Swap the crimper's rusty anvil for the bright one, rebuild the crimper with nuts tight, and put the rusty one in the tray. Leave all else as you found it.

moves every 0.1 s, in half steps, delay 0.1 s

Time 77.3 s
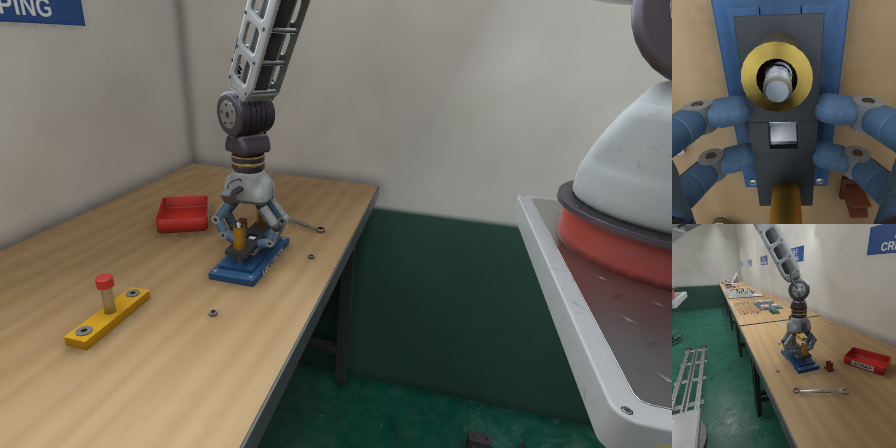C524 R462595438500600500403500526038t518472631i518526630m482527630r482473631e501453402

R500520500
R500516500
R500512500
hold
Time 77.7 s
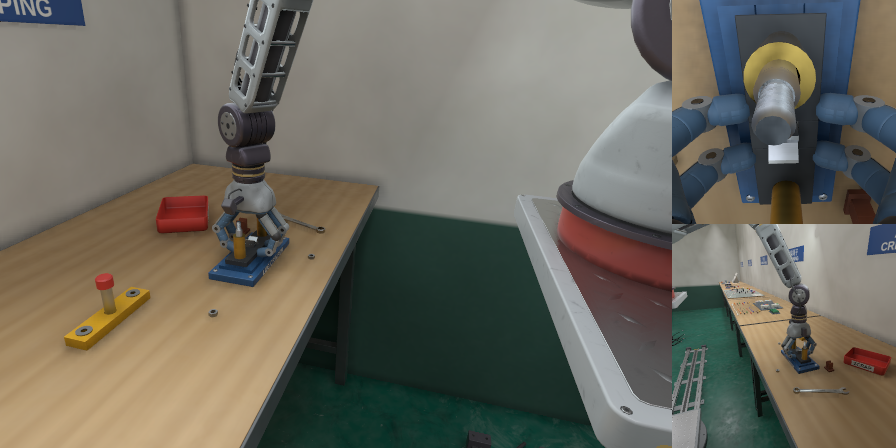C524 R462599438500600500403500526038t519473631i518527631m482527631r482473631e500456403

Rt499511494i500482492r500518492
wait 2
R500502500t500506498i500491497m500491497r500510497
R500500500500502500500t501500500i500500501m500499500r500501500
Rt501500500m500500501r500500501
R500500500499500498500t501500500i500501500m500501500r500499500
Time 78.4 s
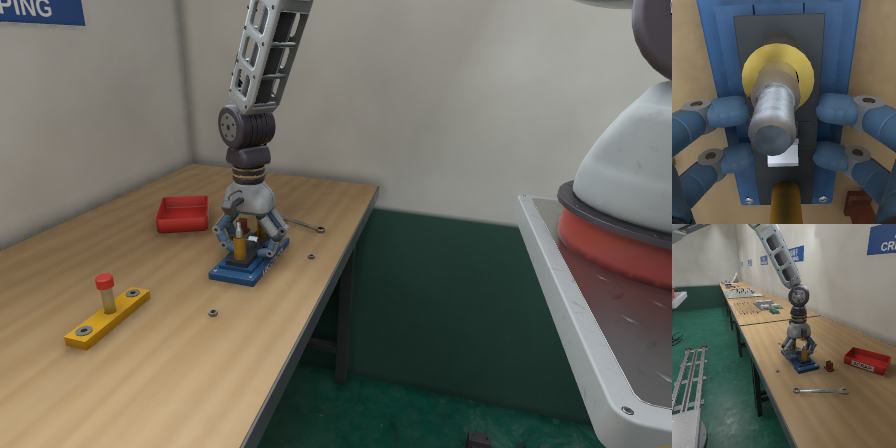C524 R462599438500600500403499526040t518472631i518527631m482527631r482472631e500457403

Rt500500499
R500496500t500499499i500501499m500501499r500499499
R499474498t500495501i500505500m500505500r500496500
R496448495t500491507i500510506m500510506r500492506
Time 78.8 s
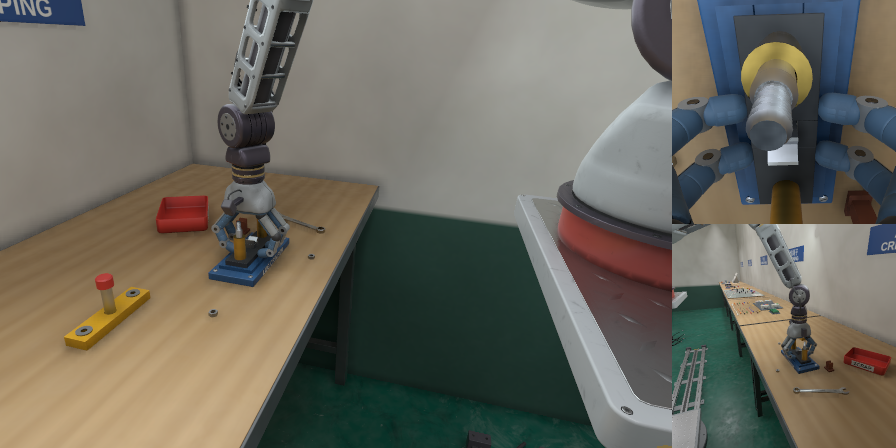C524 R462599438500600500403500526043t519470631i518529631m482529631r482470631e500457404

R491424489t500490510i500511510m500511510r500490510
R482414481t500494509i500508510m500508510r500492510
R473416468
R464426457500500500500t500499502i500500502m500500502
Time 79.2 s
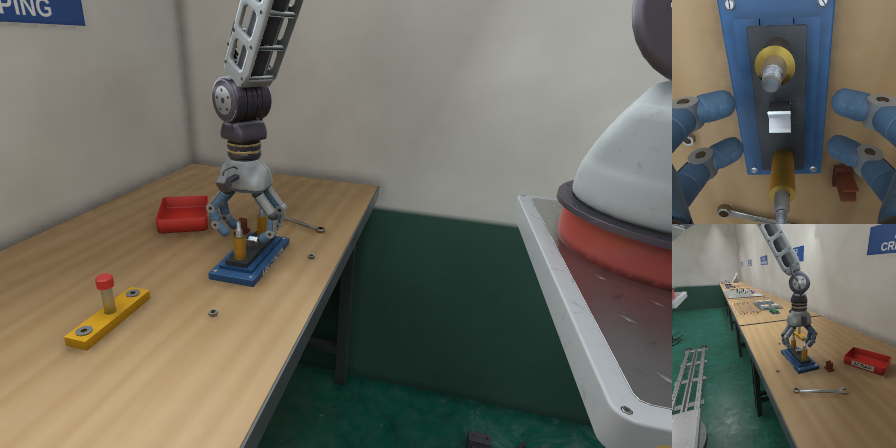C524 R460586436500600500403500526064t519460640i518540640m482540640r482460640e502446399

R456446446t499500500
R448460439t499498501
R438480429t500500499
R430492420
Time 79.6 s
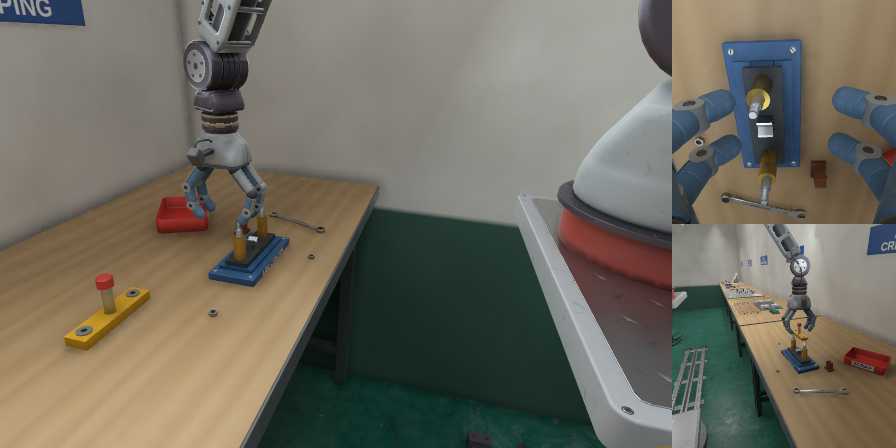C524 R452574426500600500403500526065t518460642i518541642m482541642r482459642e500438390

R423510410
R419520406
R418530404t500500501
R419538406
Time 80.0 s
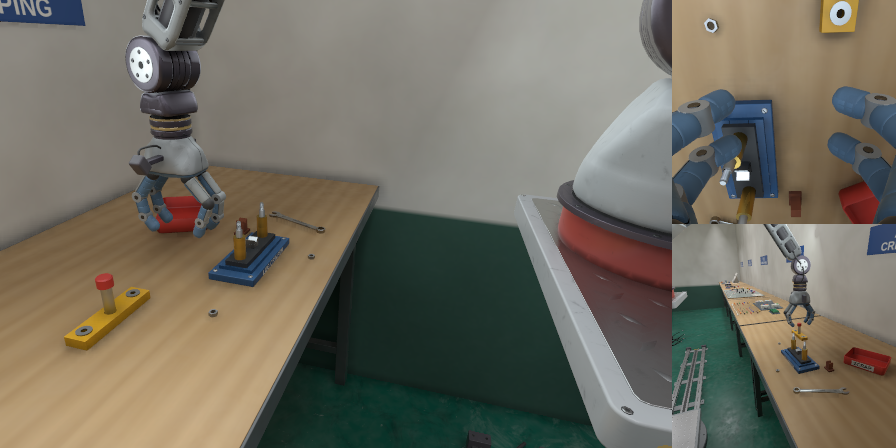C524 R437575409500600500403500526065t519460641i518541642m482541642r482459642e491440379

R422544409
R427550415
R447552438
R469550463
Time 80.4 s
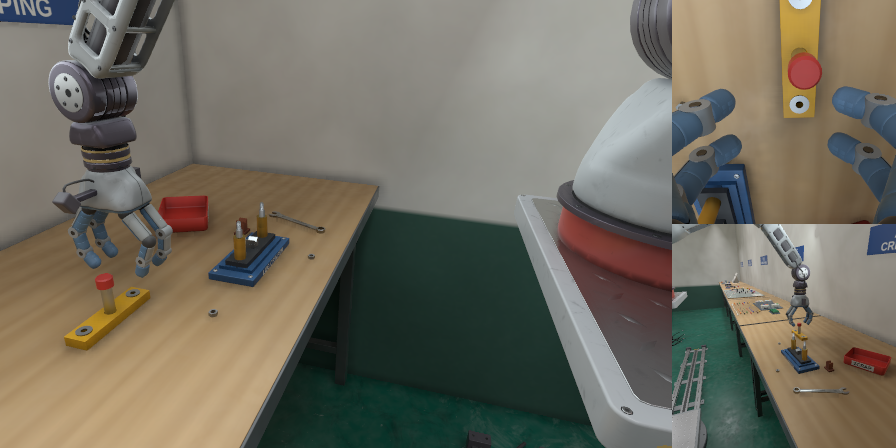C524 R421583390501600500403500526065t519460642i518541642m482541642r482459642e481450369

R489532486
hold
R498500501501498502500
hold
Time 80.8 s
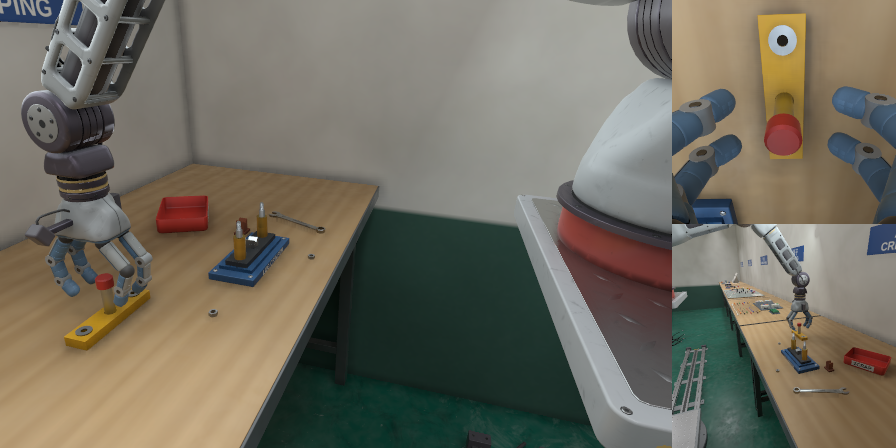C524 R417590385500600500403500526065t519460642i518541642m482541642r482459642e477457366

hold
hold
R502528499t500503495i500496495m500496495r500504495
R502554499500502500500t500506491i500493491m500493491r500507491
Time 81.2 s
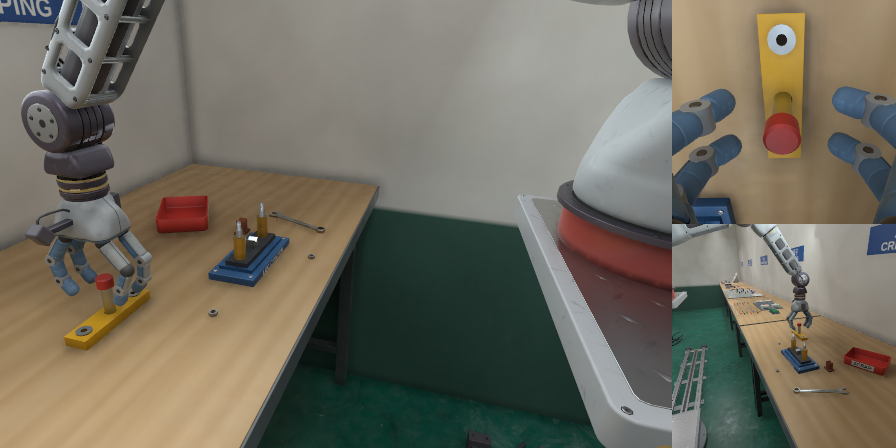C524 R417590386500600500403500525065t519460642i518540642m482541642r482459642e477457366

R502570499t500509489i500490489m500490489r500510489
R500560500t500509493i500490493m500490493r500510493
R500544500i500490496m500490496r500510496
R500528500t500504499i500490499m500490499r500509499
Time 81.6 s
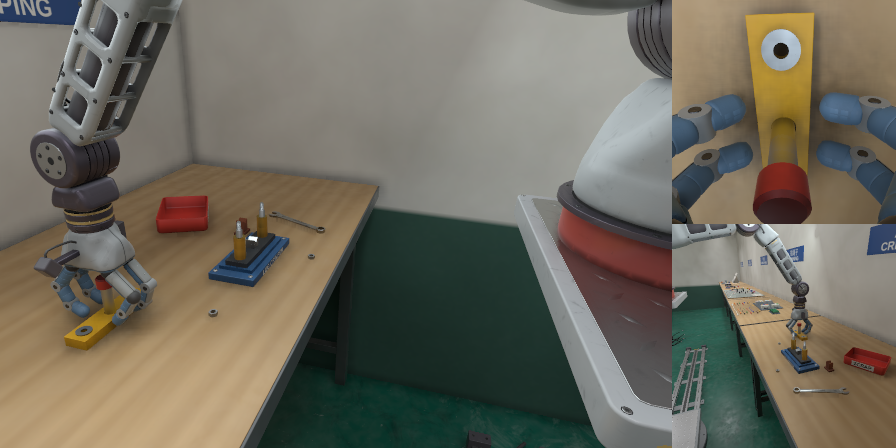C524 R417603385500600500403500526043t519470631i518529631m482529631r482471632e475466367

R500512500t500503499i500495499m500494499r500506499
Rt500505499i500499500m500499500r500501499
Rt500507500i500501500m500501500
Rt500502500
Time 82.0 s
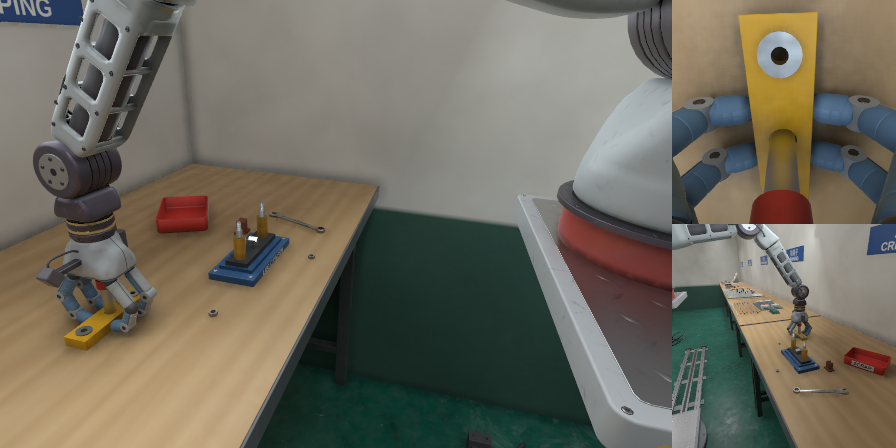C524 R417605385500600500403500526034t519475631i518524631m482524631r482475631e474469367

Rt500504498i500490496m500489496r500510496
Rt500509495i500480491m500480491r500518492
Rt500514492i500474486m500474486r500524487
R500498500i500476487m500476487r500523488
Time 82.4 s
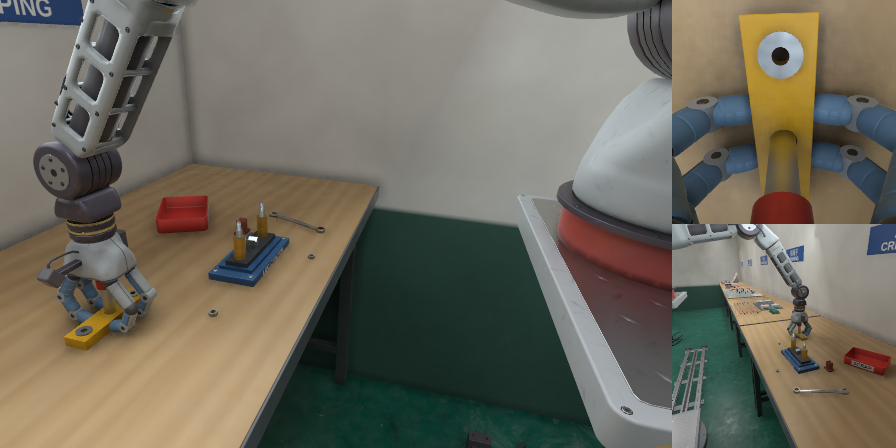C524 R417605385500600500403500526031t519476630i518523630m482523630r482477630e474469367

R502486499i500477488
R500472500
R497456500
R500446500
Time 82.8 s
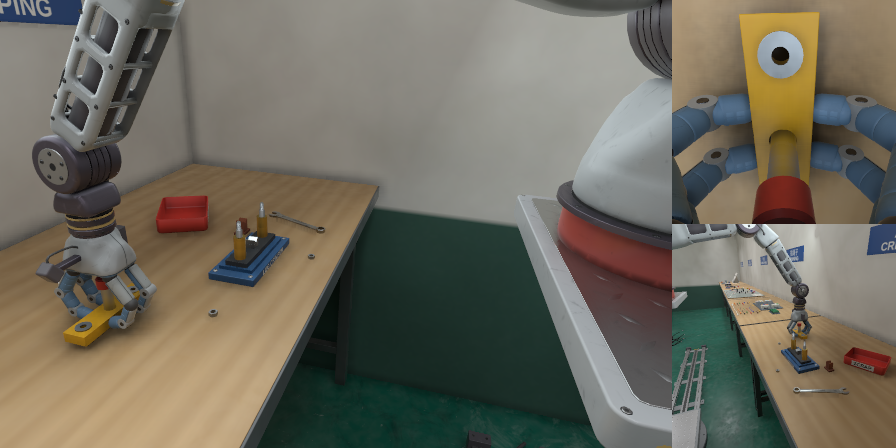C524 R417602385500600500403500526030t519476630i518522630m482522630r482476630e475467367

R500444500
R500450500
R501462502
R504464505
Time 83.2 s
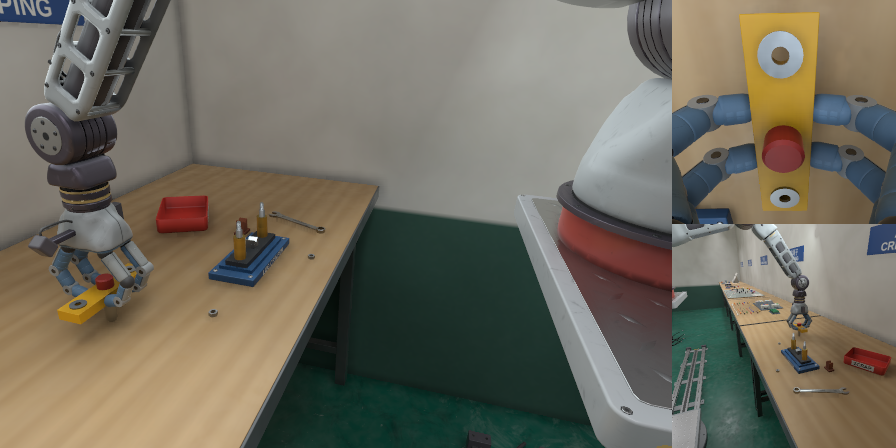C524 R417593385500600500403500526030t519476630i518522630m482522630r482476630e477459366

R516454521
R532442538
R552436564
R567442580
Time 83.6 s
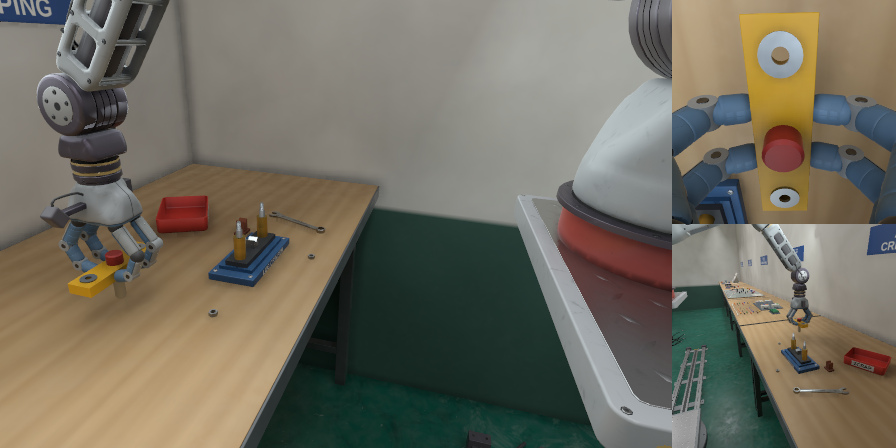C524 R422584390500600501403500526030t519476630i518522630m482522630r482476630e480452368

R577446590499500498500
R577448590
R577448590
R575450591
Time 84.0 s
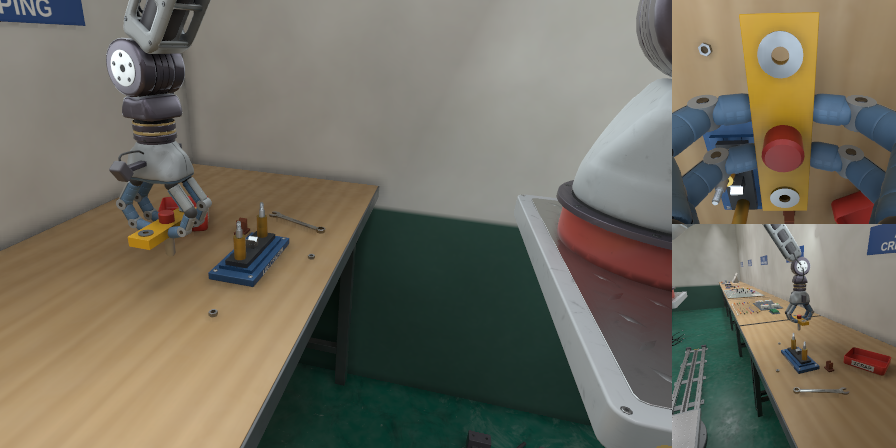C524 R437574408500600500403500526030t519476630i518522630m482522630r482476630e490440378

R578456591
R577464590
R571476582
R560492570
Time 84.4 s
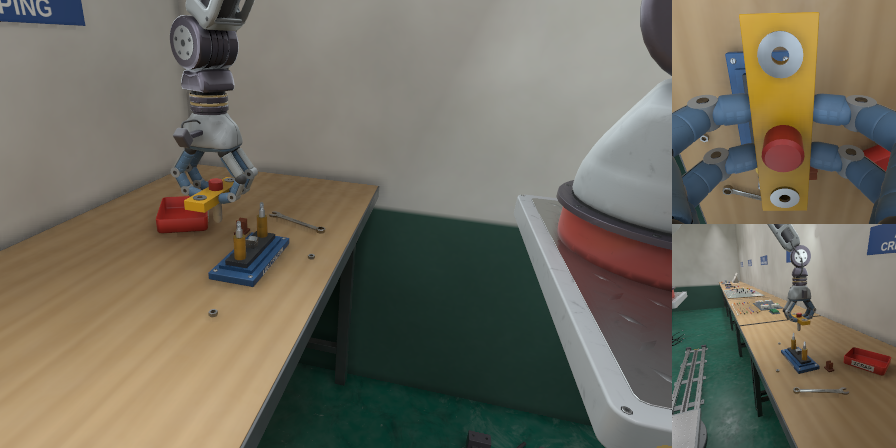C524 R452566426500600500403500526030t519476630i518522630m482522630r482476630e501433387

R549516556
R537534545500498500500
R525546529
R512546516
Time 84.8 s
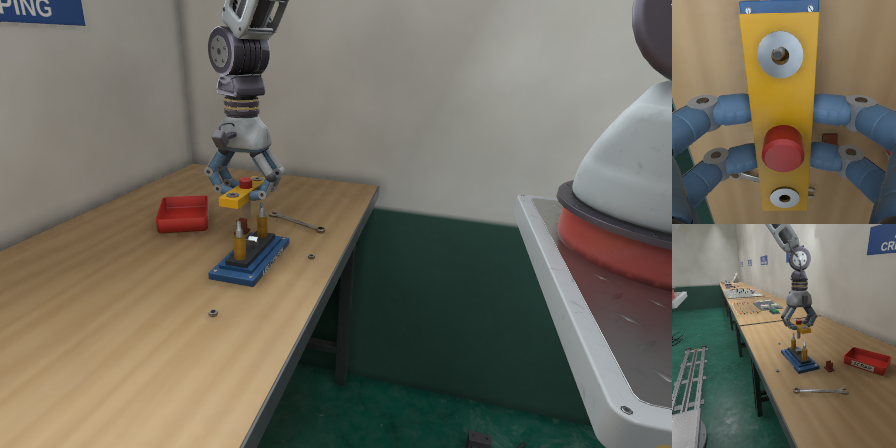C524 R461571437500600500403500525030t519476630i518522630m482522630r482476630e506435395

R504528505
R500508500
hold
hold
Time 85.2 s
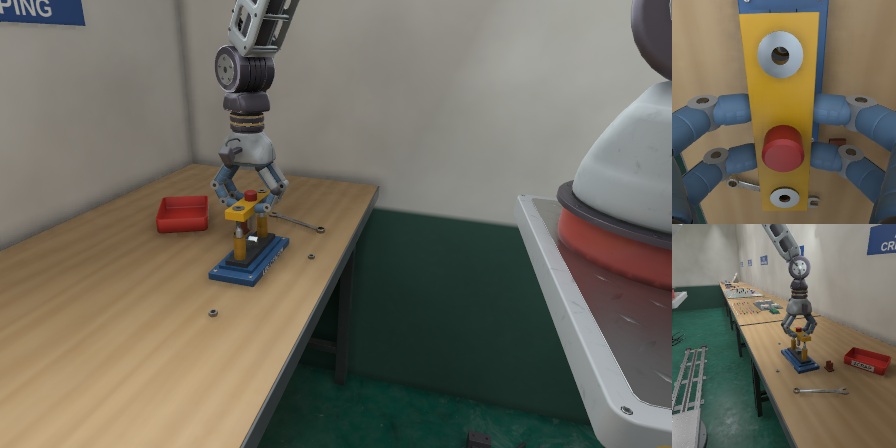C524 R462576438500600500403500525030t519476630i518522630m482522630r482476630e505439399

R500496500
Rt499514491r501523489
R500502500
R500510500
R499518498
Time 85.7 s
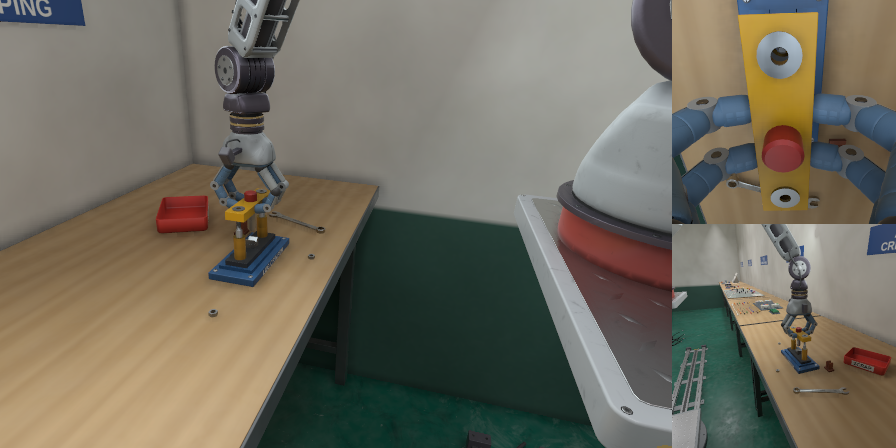C524 R462577438500600500403500525030t519476630i518522630m482522630r482476630e505440399

R499522498
R500518500
R500514500
R500510500
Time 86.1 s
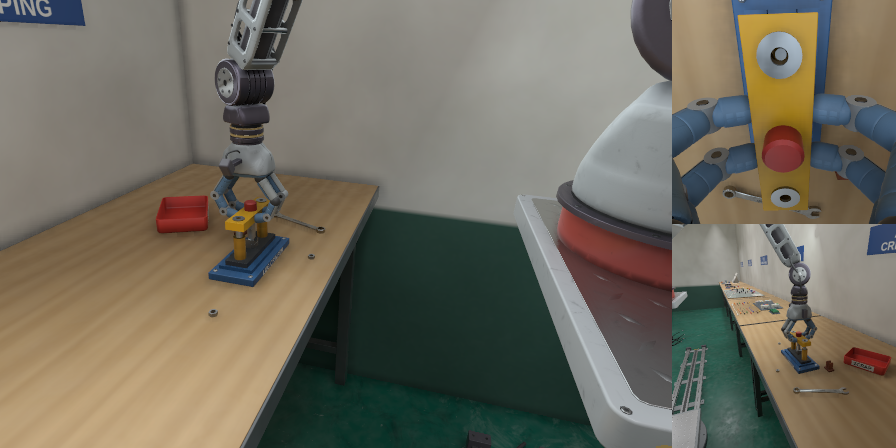C524 R462582438500600500403500525030t519476630i518522630m482522630r482477630e504443400

R500508500
R500508500
R500508500
R500508500
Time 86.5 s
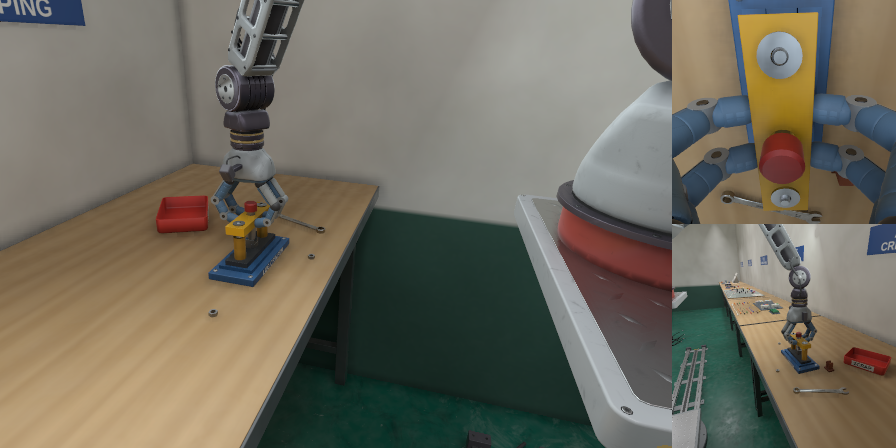C524 R462584438500600500403500525030t519476630i518522630m482522630r482477630e503445400

R500506500
R500504500
hold
hold
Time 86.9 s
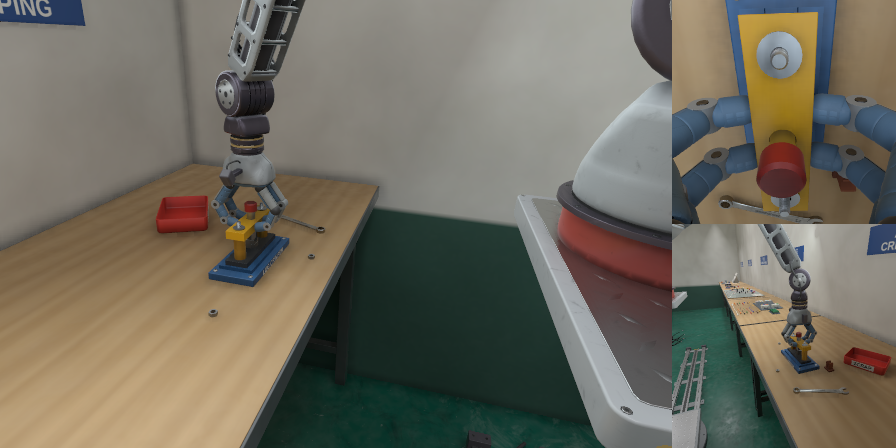C524 R462586438500600500403500525030t519476630i518522630m482522630r482477630e503446401

R500502500t500511495i500482491m500482491r500518493
Rt500504498i500493497m500493497r500507498
R502500499t500499500i500500501m500500501r500501500
Rr500499500
Rt500499500i500501500m500501500
R500498500
